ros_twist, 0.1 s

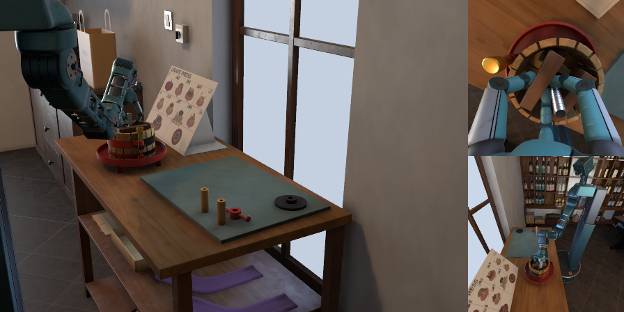R 328 539 136, 13 11 -98, 19 -98 -8, 21, tips 0 -28 153, 12 7 148, -12 7 149. Base. Camera 67 -1293 678, 32 88 -34, 94 -34 0

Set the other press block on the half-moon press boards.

twist: {linear: {x: 0.000, y: 0.000, z: 0.000}, angular: {x: 0.00, y: 0.00, z: 0.00}}
gripper: {position: 0.006}
thumb: {thumb_x: 0.000, thumb_y: -0.040, thumb_z: 0.020}
index: {index_x: 0.029, index_y: 0.006, index_z: 0.014}
middle: {middle_x: -0.025, middle_y: 0.015, middle_z: 0.020}
cmd_vel: {linear: {x: 0.000, y: 0.000}, angular: {z: 0.00}}
